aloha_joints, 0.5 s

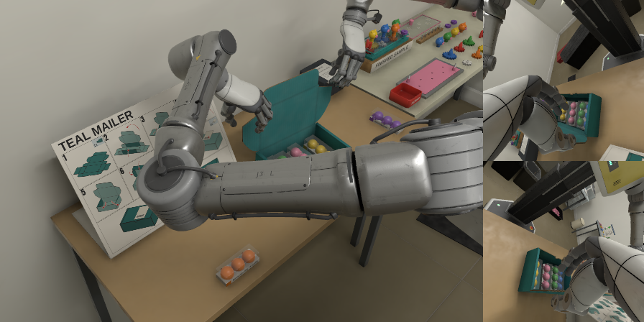R joints 67 47 -59 81 123 -85 -120, 645 -146 210, 18 38 -91, -90 43 0, 45, tips 14 20 134, 25 81 136, 7 82 135, -12 81 131. L joints 50 54 -40 101 109 -83 -89, 603 194 221, 24 -22 -94, 67 74 0, 44, tips 14 -21 134, 25 -81 135, 7 -81 135, -12 -82 132. Torso joints 805. Base. Camera -121 698 916, 61 -41 -68, -56 -83 0
[0.879, 0.949, -0.690, 1.767, 1.907, -1.442, -1.556, 0.43, 0.014, -0.021, 0.134, 0.025, -0.081, 0.135, 0.007, -0.081, 0.135, -0.012, -0.082, 0.132, 1.173, 0.829, -1.037, 1.410, 2.143, -1.487, -2.091, 0.43, 0.014, 0.020, 0.134, 0.025, 0.081, 0.136, 0.007, 0.082, 0.135, -0.012, 0.081, 0.131, 0.805, 0.000, 0.000, 0.000]

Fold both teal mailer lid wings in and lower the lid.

[0.940, 0.841, -0.699, 1.570, 1.940, -1.593, -1.876, 0.43, 0.014, -0.021, 0.134, 0.025, -0.081, 0.135, 0.007, -0.081, 0.135, -0.012, -0.081, 0.132, 1.173, 0.829, -1.037, 1.412, 2.143, -1.486, -2.090, 0.43, 0.014, 0.021, 0.134, 0.025, 0.080, 0.136, 0.007, 0.082, 0.135, -0.012, 0.081, 0.131, 0.805, 0.000, 0.000, 0.000]
